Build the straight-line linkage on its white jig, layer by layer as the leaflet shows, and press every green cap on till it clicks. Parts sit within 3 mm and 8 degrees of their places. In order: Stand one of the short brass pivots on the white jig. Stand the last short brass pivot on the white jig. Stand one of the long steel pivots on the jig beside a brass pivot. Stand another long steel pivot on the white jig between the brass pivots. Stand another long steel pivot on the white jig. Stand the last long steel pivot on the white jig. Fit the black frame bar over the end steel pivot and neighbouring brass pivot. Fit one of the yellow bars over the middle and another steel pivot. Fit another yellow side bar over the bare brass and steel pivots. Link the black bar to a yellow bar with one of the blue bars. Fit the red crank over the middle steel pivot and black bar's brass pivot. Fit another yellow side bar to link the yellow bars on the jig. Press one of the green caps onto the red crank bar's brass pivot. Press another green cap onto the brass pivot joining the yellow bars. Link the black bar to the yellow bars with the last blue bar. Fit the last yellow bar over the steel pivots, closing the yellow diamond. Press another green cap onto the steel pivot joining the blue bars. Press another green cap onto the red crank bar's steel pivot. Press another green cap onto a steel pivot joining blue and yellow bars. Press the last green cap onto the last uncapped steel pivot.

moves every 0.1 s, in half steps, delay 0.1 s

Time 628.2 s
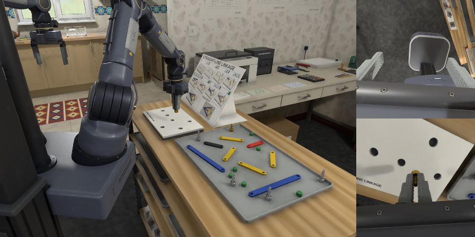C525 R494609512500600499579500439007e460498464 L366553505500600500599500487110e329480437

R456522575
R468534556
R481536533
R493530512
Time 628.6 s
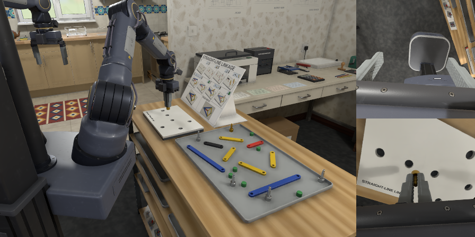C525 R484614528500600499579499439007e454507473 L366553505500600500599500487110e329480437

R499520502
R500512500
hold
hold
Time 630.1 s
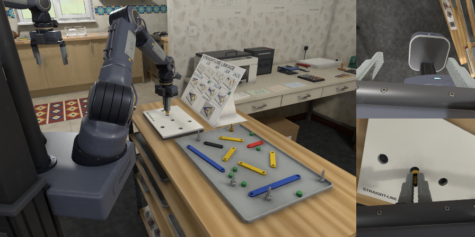C525 R483619530500600500579500439007e454512476 L366553505500600500599500487110e329480436

R498518499
R498518499
R501514498
R501508498
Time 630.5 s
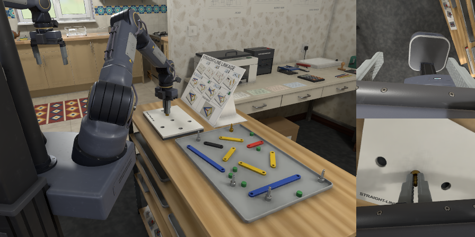C525 R483624530500600500579500439007e454515478 L366553505500600500599500487110e329480436

hold
hold
R501502498500500500511
hold
hold
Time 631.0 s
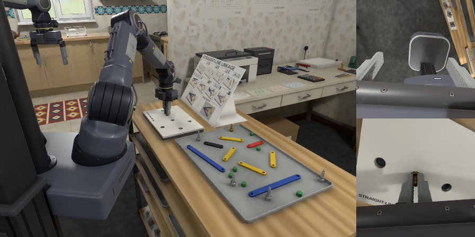C525 R483624530500600500579500439007e454515478 L366553505500600500599500487110e329480437

hold
R499498497
R499482497
R501466498
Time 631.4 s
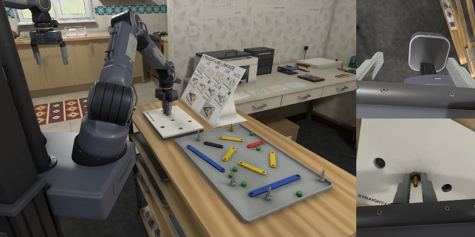C525 R483624530500600500579500439018e454515478 L366553505500600500599500487110e329480437

R505448493501500498500
R513438484501500498503
R535448460503500497500
R558468439505500498500
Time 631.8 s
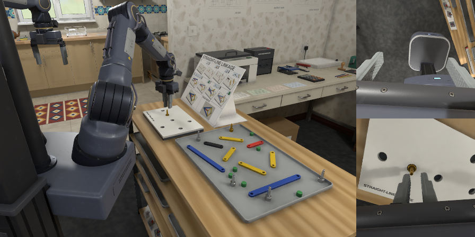C525 R485613528501600501579500439018e454508474 L366553505500600500599500487110e329480436

R576484426506500496500
R582494427504500495500
R588498429504500495500
R588498438506500496500e548488476
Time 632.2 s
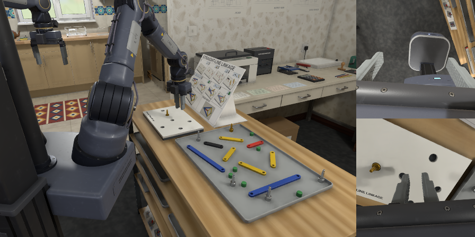C525 R502610513504600505579500439021e462500465 L366553505500600500599500487110e329480437

R593498442506500496500
R598498446504500495500
R600500451504500495500
R604498459507500494500
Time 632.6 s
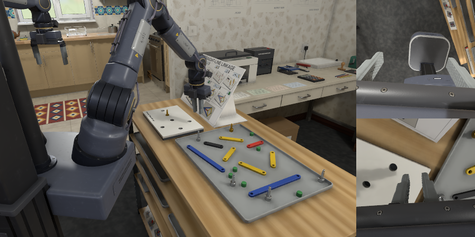C525 R523610501507599509579500439021e474498460 L366553505500600500599500487110e329480437

R605498466507500494500
R603500471506500496500
R596510479506502496500
R583518485
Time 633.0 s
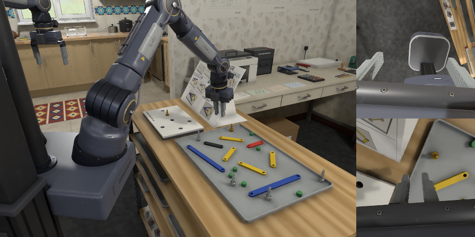C525 R549611494511598514579500439021e491503455 L366553504500600500599500487110e329480437

R557522490503500497500
R530524494
R511518498
R503510499501500498500
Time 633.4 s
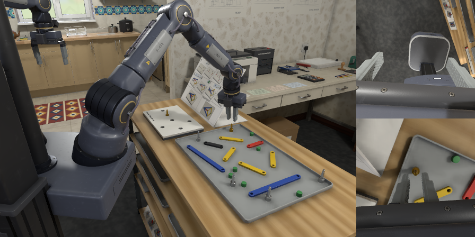C525 R558616493512598515579500439021e497508456 L366553505500600500599500487110e329480437

R498502499
hold
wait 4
R496498499
hold
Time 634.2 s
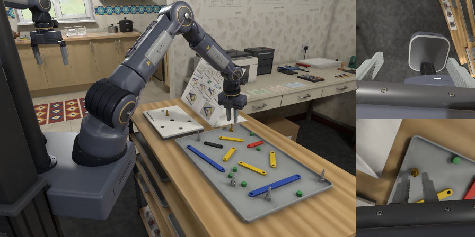C525 R558617493512598515579500439021e498509456 L366553505500600500599500487110e329480437

hold
hold
R498508499
R497520501e501514513
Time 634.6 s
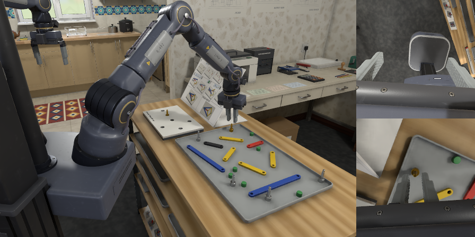C525 R558617493512598515579500439021e498509456 L366553505500600500599500487110e329480437

R497530501
R498534499
R499530497
R498518499
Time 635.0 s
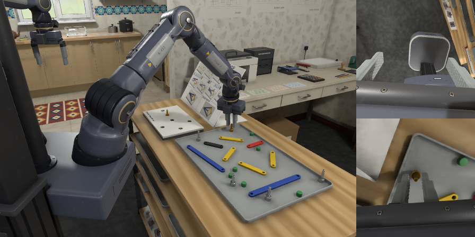C525 R557624494512598515579500439021e499512459 L366553505500600500599500487110e329480437

R498506499
R499500497
hold
R499498497500500500479
hold
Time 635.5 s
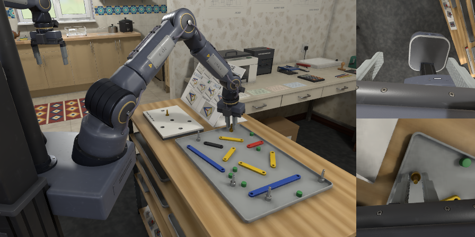C525 R557626494512598515579500439021e500514459 L366553505500600500599500487110e329480437

hold
hold
hold
hold
hold
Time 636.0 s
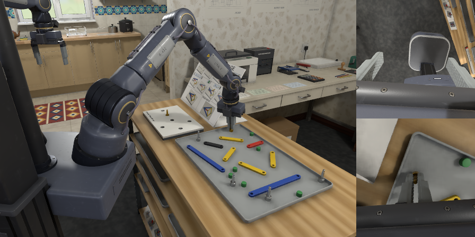C525 R557626494512598515579500439007e500514459 L366553505500600500599500487110e329480437

hold
R498484499
R496466499
R487440499
R472422500
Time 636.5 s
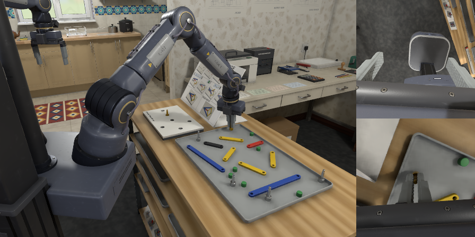C525 R557621493512598515579500439007e497509457 L366553505500600500599500487110e329480437

R441430498
R413452498
R399472502
R392488501e436460493
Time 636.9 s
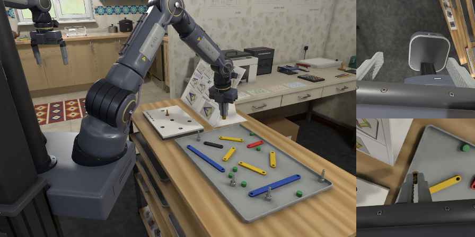C525 R543609494512598516579500439007e485497452 L366553504500600500599500487110e329480437

R393496499e437468497
R391498499
R393502499
R393508499
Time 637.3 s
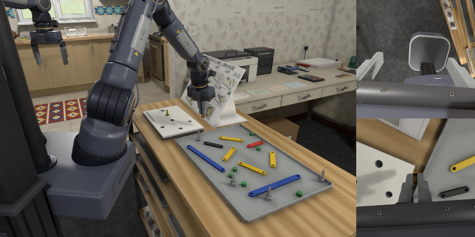C525 R522608494513598515579500439007e475492451 L366553505500600500599500487110e329480437

R410524500
R427538500
R458538499
R481532499
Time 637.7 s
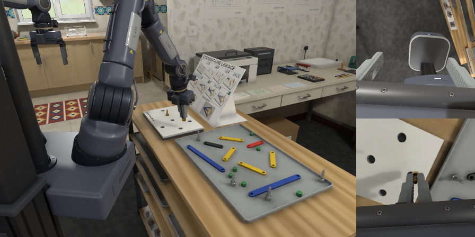C525 R501614494512598515579499439007e465491454 L366553505500600500599500487110e329480437

R494522498
R499510497
R499502497
hold
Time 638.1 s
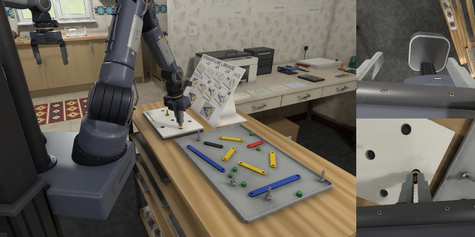C525 R500618494512598515579500439007e466493456 L366553505500600500599500487110e329480437

hold
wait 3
R503500499
hold
hold
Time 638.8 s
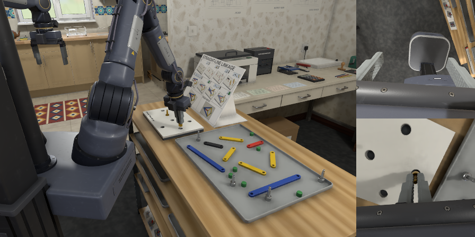C525 R500619494512598515579500439007e466493456 L366553505500600500599500487110e329480437

hold
R499504497
R499512497
R499516497
R500518500
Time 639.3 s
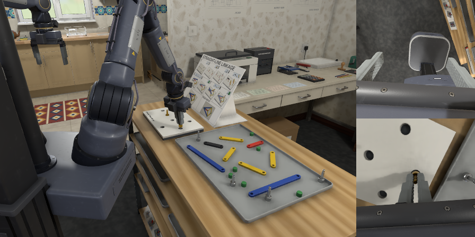C525 R500620493512598515579500439007e468494458 L366553505500600500599500487110e329480437

R500516500
R499514497
hold
R501502498
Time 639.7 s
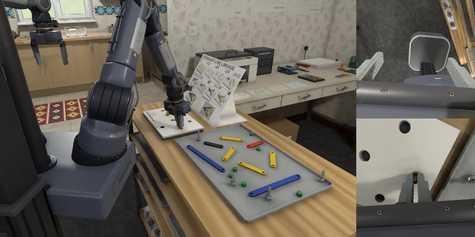C525 R500624494512598515579500439007e469496459 L366553505500600500599500487110e329480437

hold
hold
R501502498500500500511
hold
hold
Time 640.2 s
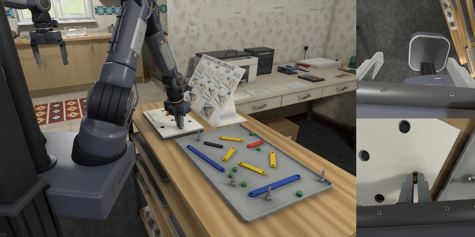C525 R500624494512598515579500439009e469496459 L366553505500600500599500487110e329480437

hold
hold
hold
R498492499
R498480499
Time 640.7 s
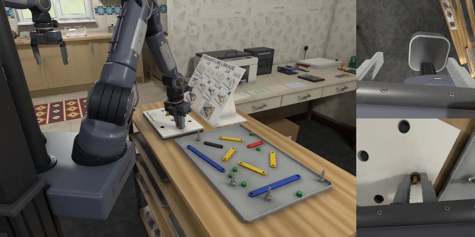C525 R500624494512598515579500439018e470496460 L366553505500600500599500487110e329480437

R501464496500498500503
R502448494497496501500
R514446482495490502500
R532454463492482505500
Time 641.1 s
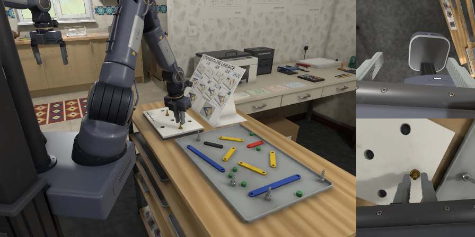C525 R500617493511598515580500440018e467492455 L366553505500600500599500487110e329480437

R549474446488476508500
R559488435486472509500
R557502436486474508500e547508484
R549510446489478506500e537512497
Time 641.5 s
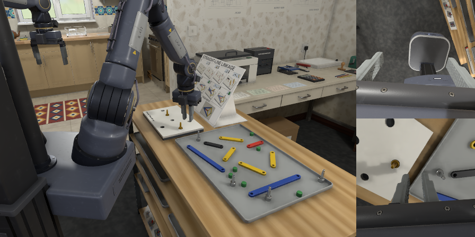C525 R512611481503600507590500457021e477489445 L366553504500600500599500487110e329480437

R536516458490482505500
R521518474493488502500
R509518487496492500500
R502512494
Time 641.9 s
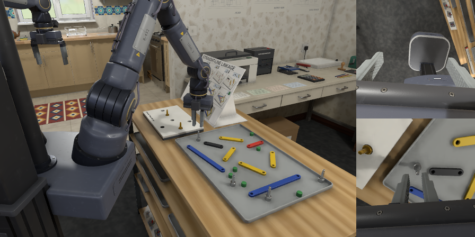C525 R518614474500600501595500467021e482491446 L366553505500600500599500487110e329480437

hold
hold
hold
R498512499
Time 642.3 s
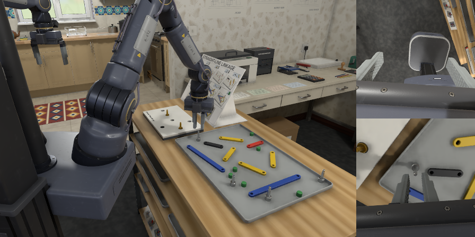C525 R519616473500600500595500469021e483492447 L366553505500600500599500487110e329480437

R498528499
R499538497500498500500
R501544498
R500536500
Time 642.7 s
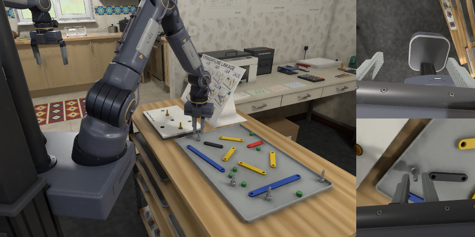C525 R519622473500600500595500470021e485495450 L366553505500600500599500487110e329480437

R498522499
R499508497
hold
hold
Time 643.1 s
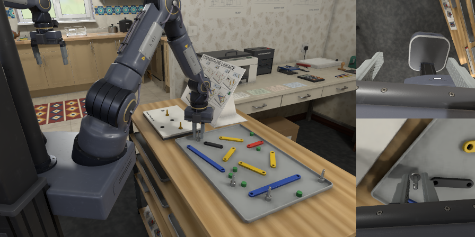C525 R519627473500600500595500470021e488499453 L366553505500600500599500487110e329480437

R498498499500500500479
hold
hold
hold
hold
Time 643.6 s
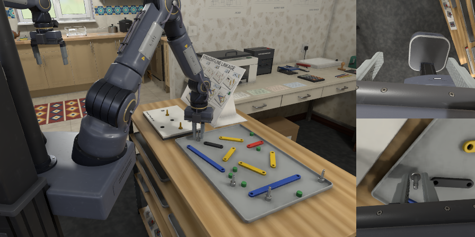C525 R519627474500600500595500470018e488499453 L366553505500600500599500487110e329480437

hold
hold
hold
R501484498
R497466501
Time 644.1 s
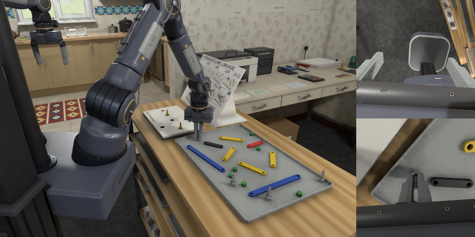C525 R519626473500600500595500470007e487498453 L366553505500600500599500487110e329480437

R492440510
R484424524
R470432550
R456452575
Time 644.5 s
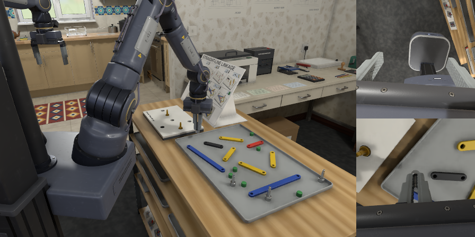C525 R517613478500600500595500470007e479491448 L366553504500600500599500487110e329480437

R449474588
R446490591
R445498592e457524550
R444498594
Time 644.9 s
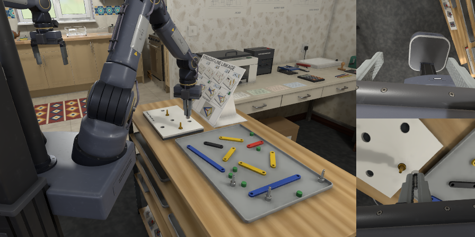C525 R507608494500600499595500470007e472492454 L366553505500600500599500487110e329480437

R445498592
R445498592
R444500594
R447500593
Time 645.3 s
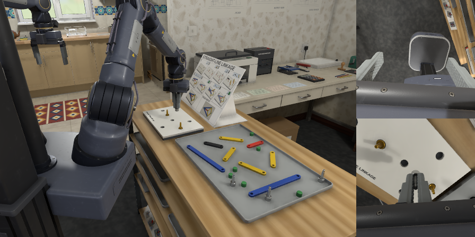C525 R493608518500600499595500470007e462501467 L366553505500600500599500487110e329480437

R447502593
R448508589
R453522578
R463536563
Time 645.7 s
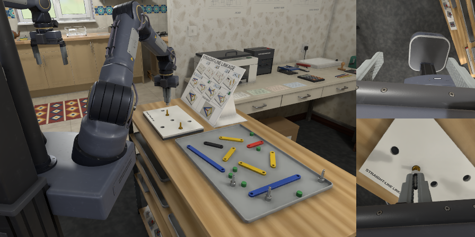C525 R481610538500600499595500470007e456513477 L366553505500600500599500487110e329480436

R479538537
R492532514
R497522503
R500512500
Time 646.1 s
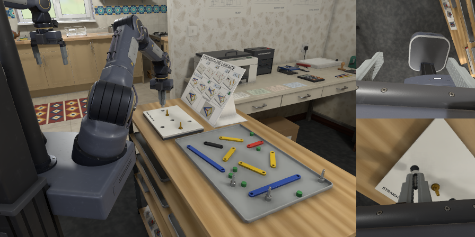C525 R476618545500600499595500470007e455520481 L366553505500600500599500487110e329480436

hold
hold
hold
R501504496
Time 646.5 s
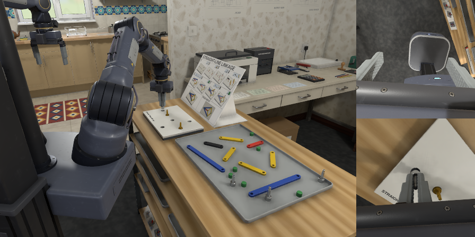C525 R476619545500600500595500470007e455520481 L366553505500600500599500487110e329480436

R500512496
R499516497e493514508
R501516498
R501516498
